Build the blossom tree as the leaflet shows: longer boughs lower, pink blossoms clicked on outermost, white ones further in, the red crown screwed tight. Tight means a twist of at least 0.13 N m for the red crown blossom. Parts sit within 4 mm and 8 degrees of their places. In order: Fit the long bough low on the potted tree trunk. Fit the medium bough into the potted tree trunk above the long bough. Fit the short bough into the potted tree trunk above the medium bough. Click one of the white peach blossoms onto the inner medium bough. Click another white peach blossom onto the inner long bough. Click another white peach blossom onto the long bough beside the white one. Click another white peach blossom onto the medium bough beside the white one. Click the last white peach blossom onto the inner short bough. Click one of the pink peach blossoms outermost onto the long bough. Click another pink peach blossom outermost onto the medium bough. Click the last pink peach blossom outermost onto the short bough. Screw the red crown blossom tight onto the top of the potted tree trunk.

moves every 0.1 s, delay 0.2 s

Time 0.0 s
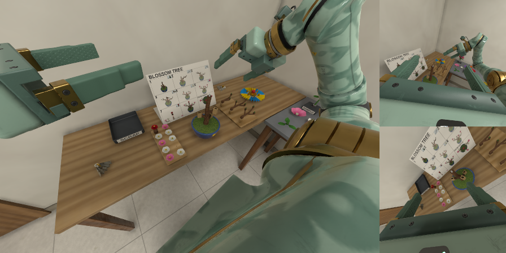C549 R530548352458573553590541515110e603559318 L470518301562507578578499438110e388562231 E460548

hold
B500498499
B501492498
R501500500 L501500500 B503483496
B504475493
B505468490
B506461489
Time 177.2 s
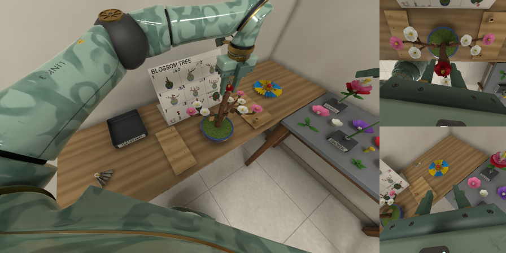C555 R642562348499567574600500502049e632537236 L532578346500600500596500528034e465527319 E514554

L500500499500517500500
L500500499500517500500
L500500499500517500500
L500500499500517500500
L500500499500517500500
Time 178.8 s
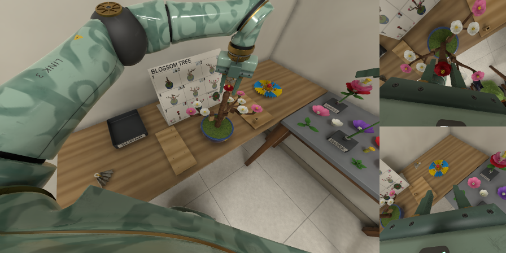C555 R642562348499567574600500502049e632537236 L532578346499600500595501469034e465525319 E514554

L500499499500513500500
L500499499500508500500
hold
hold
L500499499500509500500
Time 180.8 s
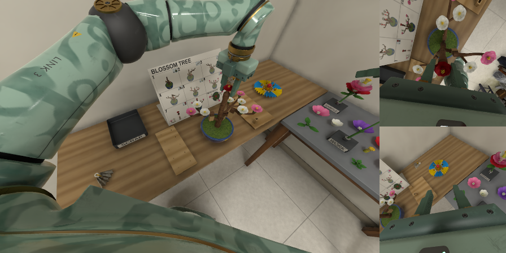C555 R642562348499567574600500502049e632537236 L532578346499600500567501426034e465523319 E514554

hold
L500499499500507500500
L500499499500513500500
L500499499500509500500
hold
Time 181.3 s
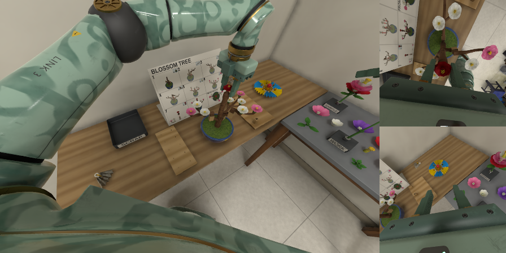C555 R642562348499567574600500501049e632537236 L532578346499600500555501417034e465523319 E514554

hold
L500499499500515500500
L500499499499530500500
L500499499499540500500
L500499499499545499500
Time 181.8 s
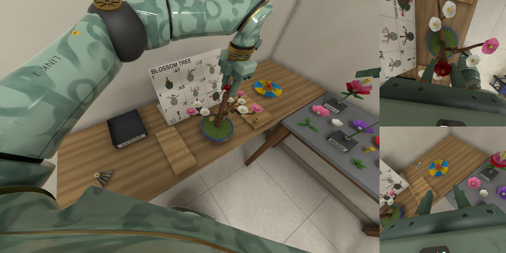C555 R642562348499567574600500501049e632537236 L532578346499600500540501409034e465522318 E514554

L500499499499548499500
L500499499499549500500
L500499499499549500500
L500499499499549500500
L500499499499549500500
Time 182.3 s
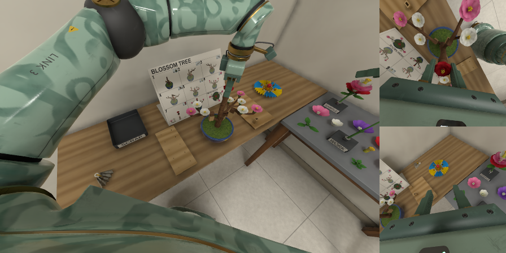C555 R642562348499567574600500502049e632537236 L532579346499600501459500409034e465521318 E514554

L500499499499549501500
L500499499500549501500
L500499499500548500500
L500499500499548500500
L500499500500546501500
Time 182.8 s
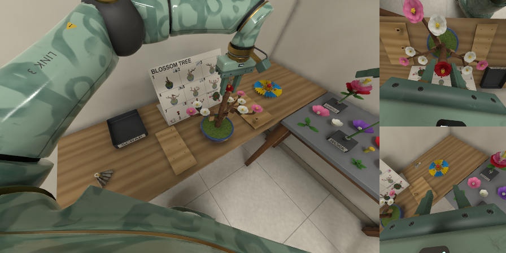C555 R642562348499567574600500501049e632537236 L532579346500600500402500478034e466519318 E514554

L500499500500529500500
L500499500500510500500
hold
hold
L500499500500500500512
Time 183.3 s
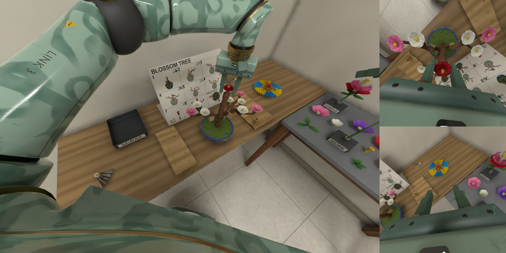C555 R642562348499567574600500501049e632537236 L532579346500600500408500539034e466518317 E514554

hold
hold
hold
L499499499501491500500
L499499499501477500500
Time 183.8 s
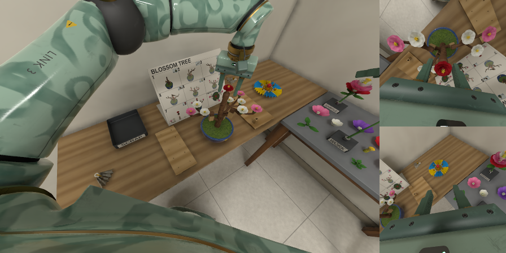C555 R642562348499567574600500501049e631537236 L532579346500600500408500539046e466518317 E514554

L500499500500464500500
L500500499500454500500e501506502
L500500499500449500500
L499500500500448500500
L499499500500448500500
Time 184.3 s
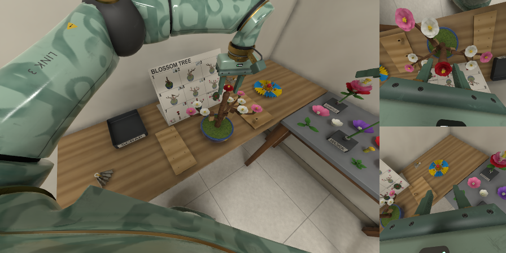C555 R642562348499567574600500501049e631537236 L532578346499600500402499481046e466519318 E514554

L500499499501448500500
L500499499501447500500
L500499499500447500500
L499500500500448500500
L499500500500448500500
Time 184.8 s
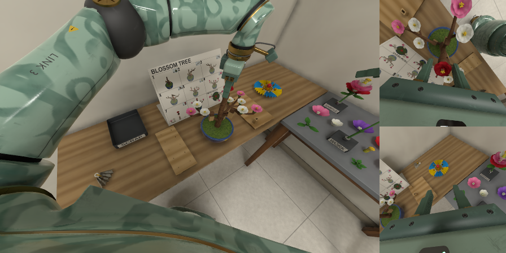C555 R642562348499567574600500501049e631537236 L532578346499600500462500407046e465521318 E514554

L500500499500448500500
L500499499501448500500
L500499499501448500500
L499499500500447500500e499507502
L499500500500447500500
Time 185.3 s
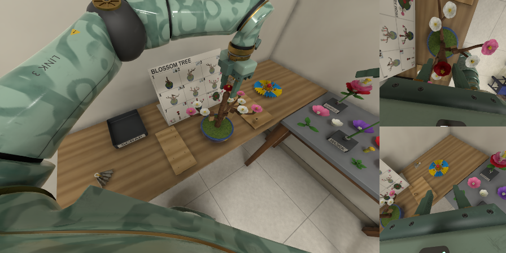C555 R642562348499567574600500501049e631537236 L532578346499600500556500417046e465522318 E514554

L499500500500448500500
L500499499501448501500
L500499499500448501500
L500500499500448500500
L499500500501448500500
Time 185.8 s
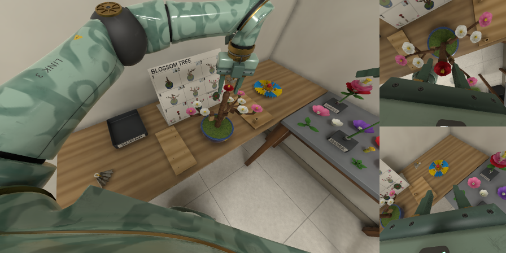C555 R642562348499567574600500501049e632537236 L532578346499600500600501501046e465525319 E514554

L499500500501448500500
L500499499500448500500
L500499499500448500500e501509501
L499500499500447500500
L499500500500448500500
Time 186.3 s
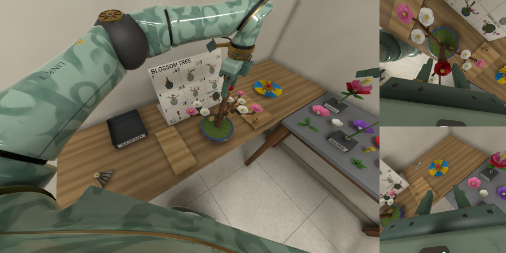C555 R642562348499567574600500501049e632537236 L532578346500600500562500578046e465527319 E514554

L500500500500448501500
L500499499500448501500
L500500499501448500500
L499500499501459500500
L499500500500480500500
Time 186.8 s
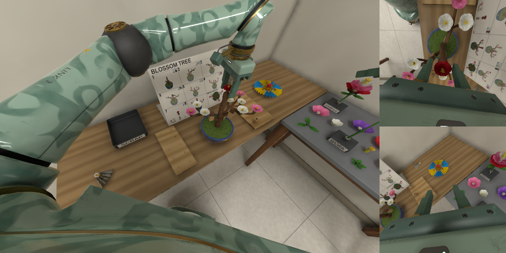C555 R642562348499567574600500501049e631537236 L532578346499600500460500591046e465531320 E514554

hold
L500499499
hold
L500499499500501500483
L500500500500502500500
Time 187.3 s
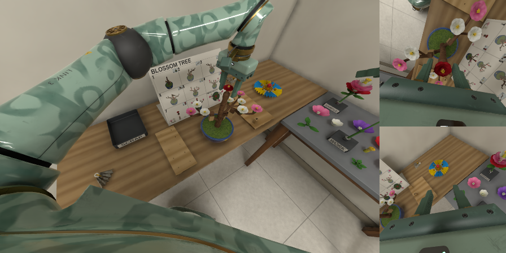C555 R642562348499567574600500502049e631537236 L532578346499600500436500577046e465532320 E514554

L500500499500503500500
L500500499501505500500
L500500499500511500493
L500500499500520500504
L500500499500531500500
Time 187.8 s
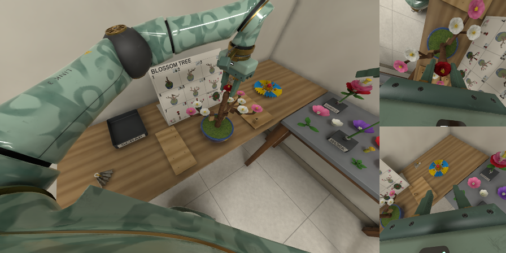C555 R642562348499567574600500502049e632537236 L532578346499600500442500581034e465532320 E514554

L500500499500543500500
L500500499500549500500
L500500499499551500500
L500500499499552500500
L500500499499552500500
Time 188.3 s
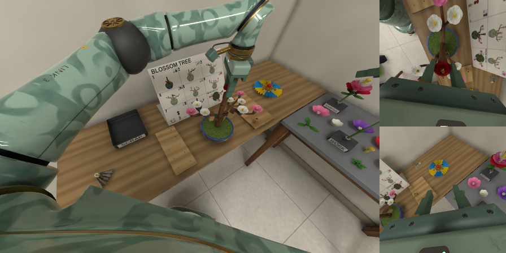C555 R642562348499567574600500501049e632537236 L532578346499600500509500600034e465530320 E514554

L500500499500552500500
L500500499500552500500
L500500499499552500500
L500499499500491500500
hold
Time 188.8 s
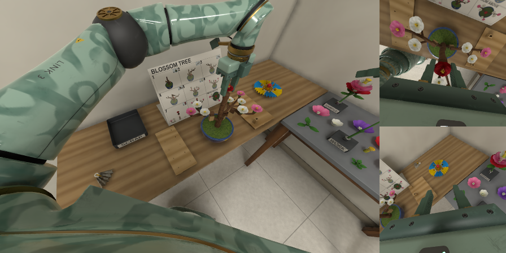C555 R642562348499567574600500501049e632537236 L532578346500600500588500548034e465526319 E514554

hold
hold
hold
L500499500500505500500
L500499500500511500500
L500499500501513500500
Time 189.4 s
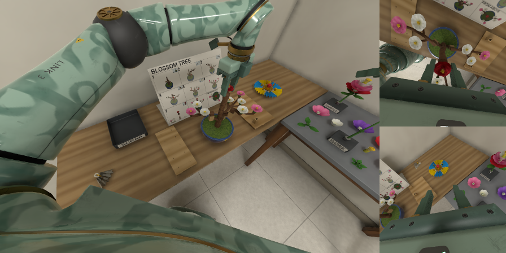C555 R642562348499567574600500501049e632537236 L532578346500600500578500562034e465526319 E514554

L500499500500513500500
L500499500500508500500
hold
hold
L500499500500501500516
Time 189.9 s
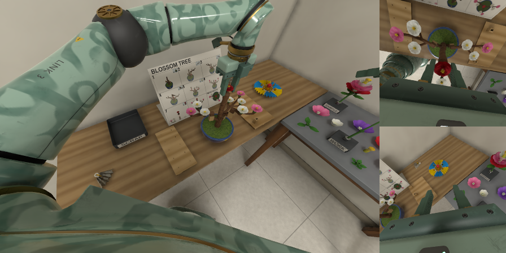C555 R642562348499567574600500501049e632537236 L532578346499600500588501547034e465526319 E514554

hold
hold
L499500499
L499494499
L499484499
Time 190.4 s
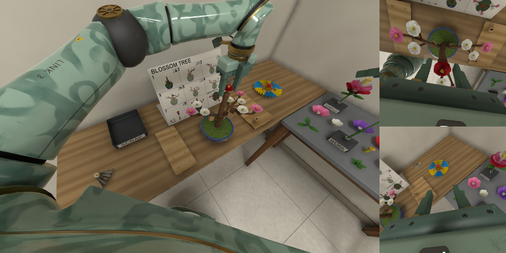C555 R642562348499567574600500501049e631537236 L532578346499600500589501546050e465525319 E514554

L497472500501502500500
L492464501504505501500
L482465505508511503500
L470472509512518504500
L464480511514522505500
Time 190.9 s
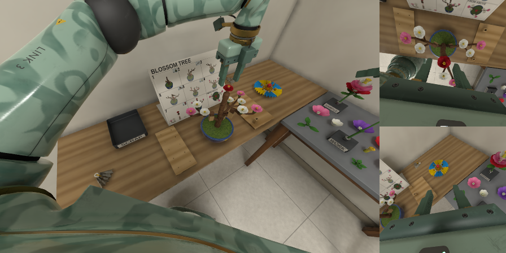C555 R642562348499567574600500502049e631537236 L530566347498600504591500541050e464518318 E514554

L464485512516523504500
L468488511517523502500
L470489510517523501500
L470490510516523499500
L471490510516523498500
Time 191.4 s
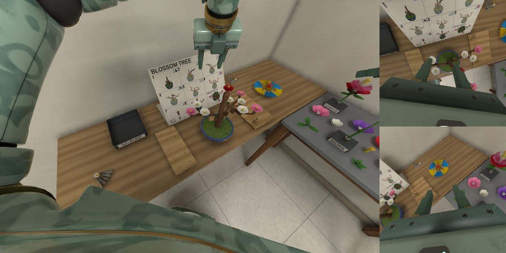C555 R642562348499567574600500502049e631537236 L512556353500594534600500500050e443508319 E514554

L471491509516523496500
L470492509515523495500
L469494509514522494500
L468496509513521493500
L471499507511518493500
